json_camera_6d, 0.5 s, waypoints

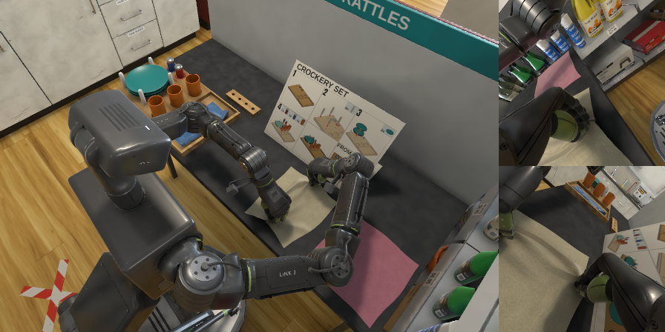R 223 59 1084, -1 57 82, -69 -60 41, 0, tips 13 44 124, 21 50 126, 4 57 124, -13 48 122, -27 50 110. L 73 168 1009, 0 58 82, -69 -59 42, 0, tips 16 -39 123, 21 -52 125, 4 -48 126, -13 -47 122, -27 -49 109. Base. Camera 1753, 0 -57 -82
{"right": {"position": [0.223, 0.059, 1.084], "rotation": [-0.728, 0.557, -0.399, -0.685, -0.602, 0.410], "gripper": 0.000, "thumb": [0.013, 0.044, 0.124], "index": [0.021, 0.050, 0.126], "middle": [0.004, 0.057, 0.124], "ring": [-0.013, 0.048, 0.122], "little": [-0.027, 0.050, 0.110]}, "left": {"position": [0.073, 0.168, 1.009], "rotation": [-0.725, 0.563, -0.397, -0.689, -0.591, 0.421], "gripper": 0.000, "thumb": [0.016, -0.039, 0.123], "index": [0.021, -0.052, 0.125], "middle": [0.004, -0.048, 0.126], "ring": [-0.013, -0.047, 0.122], "little": [-0.027, -0.049, 0.109]}, "base": [0.000, 0.000, 0.000]}

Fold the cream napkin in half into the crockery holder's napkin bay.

{"right": {"position": [0.222, 0.057, 1.082], "rotation": [-0.735, 0.553, -0.393, -0.678, -0.603, 0.420], "gripper": 0.000, "thumb": [0.017, 0.061, 0.117], "index": [0.020, 0.038, 0.121], "middle": [0.004, 0.056, 0.124], "ring": [-0.013, 0.049, 0.122], "little": [-0.027, 0.050, 0.110]}, "left": {"position": [0.073, 0.166, 1.007], "rotation": [-0.726, 0.563, -0.395, -0.688, -0.599, 0.409], "gripper": 0.000, "thumb": [0.017, -0.050, 0.119], "index": [0.021, -0.045, 0.122], "middle": [0.004, -0.043, 0.123], "ring": [-0.013, -0.047, 0.122], "little": [-0.027, -0.049, 0.109]}, "base": [0.000, 0.000, 0.000]}
